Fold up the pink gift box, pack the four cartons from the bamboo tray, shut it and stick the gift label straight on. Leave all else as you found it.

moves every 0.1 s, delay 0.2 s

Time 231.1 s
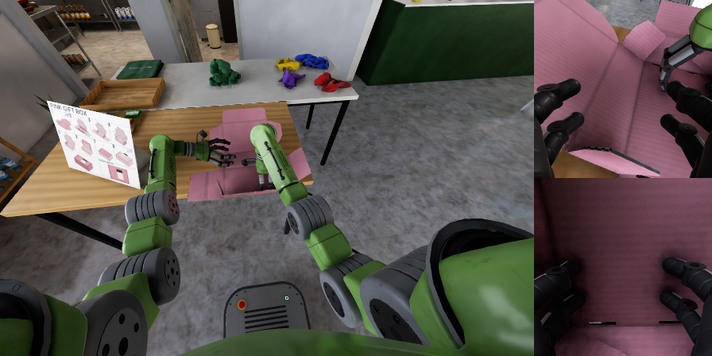C552 R498659374500600500486500599075t518454646i518545646m482545646r482453646e527603302 L459640396586542529534493406079t519548647i518452646m482452647r482547646e428599306

Ri500502501
Rr500502502
hold
Ri500503501
Rm500502501
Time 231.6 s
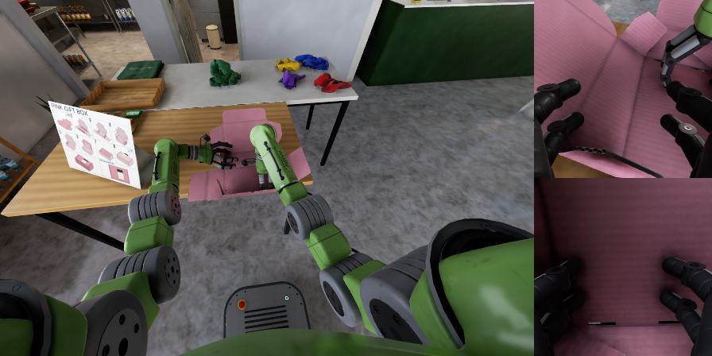C552 R498659375500600501486499599075t518453646i518544646m482545646r482453646e527603303 L460643397586542529535493406079t519548647i518452646m482452647r482547646e429600307

R501513497i500504501r500503502 L501500502
hold
hold
Ri500505500r500504502 L501500500
Rm500503500
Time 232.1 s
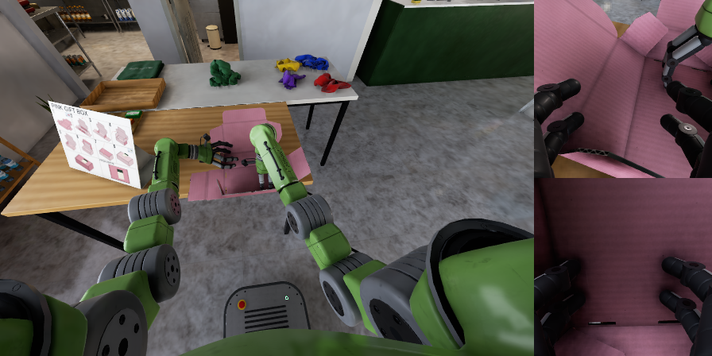C552 R498659375500600501486499599075t518454646i518544647m482545647r482453646e527603303 L460643398586542529535493406079t519548647i518452646m482452647r482547646e429600308

L501500499t500502500i500497500m500498500r500503500
R501516497i500506500r500504502 L502502495t500508500i500492500m500492500r500508500
R501518497 L503503490500500499500t500513500i500487500m500487500r500514500
R501518497i500506501 L502500489500500497500t500514500i500484500m500484500r500516500
L501496490499501496500t500512500m500488500r500512500
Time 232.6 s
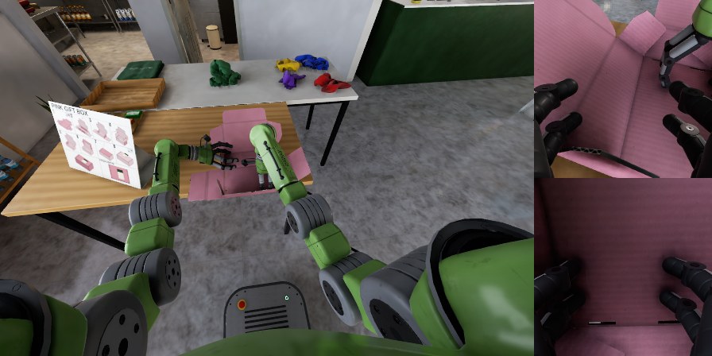C552 R498659375501600501486499599075t518454646i518545646m482545646r482453646e527603304 L461644396586542529535493406089t519553647i518448647m482448647r482552646e429601307

Ri500506501r500505502 L501494490499501495500m500492500
Rm500503500 L501493489499501493500t500504500
Ri500507501m500504501r500505503 L501492487498502492500t500501500
L500492484498503492500t500499500
